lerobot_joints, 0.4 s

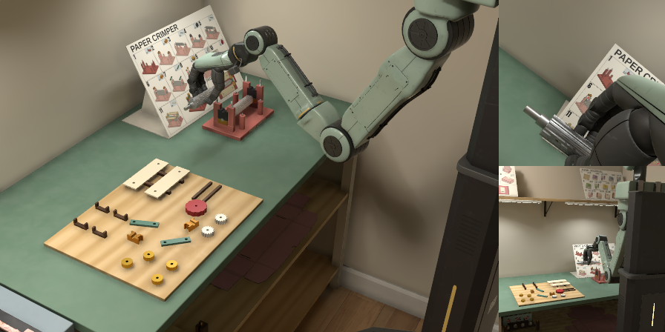R joints 5 23 104 10 -80 -10, 729 0 168, 19 4 -98, 97 14 20, 23, tips 20 35 148, 26 78 149, 5 77 150, -16 76 145. Torso joints 637. Base. Camera -439 1326 1099, 50 -67 -55, -79 -62 3
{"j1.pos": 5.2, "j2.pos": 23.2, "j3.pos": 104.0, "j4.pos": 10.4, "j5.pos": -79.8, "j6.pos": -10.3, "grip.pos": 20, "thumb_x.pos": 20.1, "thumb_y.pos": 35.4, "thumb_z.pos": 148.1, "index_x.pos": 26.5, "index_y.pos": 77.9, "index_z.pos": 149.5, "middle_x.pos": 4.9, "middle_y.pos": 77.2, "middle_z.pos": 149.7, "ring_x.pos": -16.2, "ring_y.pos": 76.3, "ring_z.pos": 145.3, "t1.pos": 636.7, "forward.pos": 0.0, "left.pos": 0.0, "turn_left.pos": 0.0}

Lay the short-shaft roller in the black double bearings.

{"j1.pos": 17.0, "j2.pos": 27.1, "j3.pos": 98.9, "j4.pos": 18.7, "j5.pos": -81.1, "j6.pos": -20.0, "grip.pos": 7, "thumb_x.pos": 18.6, "thumb_y.pos": 58.3, "thumb_z.pos": 140.2, "index_x.pos": 26.4, "index_y.pos": 64.9, "index_z.pos": 145.5, "middle_x.pos": 5.4, "middle_y.pos": 69.3, "middle_z.pos": 146.6, "ring_x.pos": -15.9, "ring_y.pos": 73.3, "ring_z.pos": 144.3, "t1.pos": 636.7, "forward.pos": 0.0, "left.pos": 0.0, "turn_left.pos": 0.0}
